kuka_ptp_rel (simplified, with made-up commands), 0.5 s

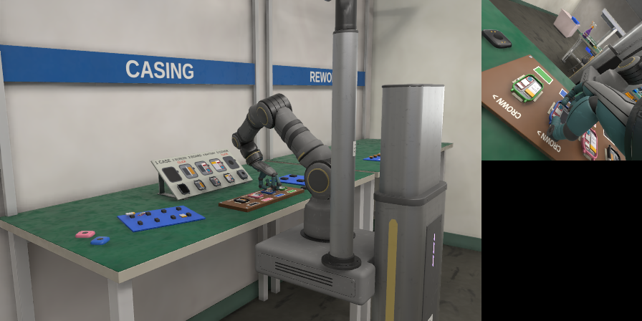R joints 2 41 -28 81 -1 94 153, 399 -195 18, 1 -7 -100, -100 1 -1, 16, tips 14 19 91, 14 58 92, 6 36 58. Torso joints 418. Base. Camera -472 998 364, 64 -76 -15, -77 -64 -2

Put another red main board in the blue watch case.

GRIP(24.8)
SET_thumb({thumb_x -1.1, thumb_y -3.7, thumb_z 0.0})
SET_index({index_x -1.0, index_y 8.2, index_z -1.1})
SET_middle({middle_x 0.0, middle_y 0.0, middle_z 3.9})
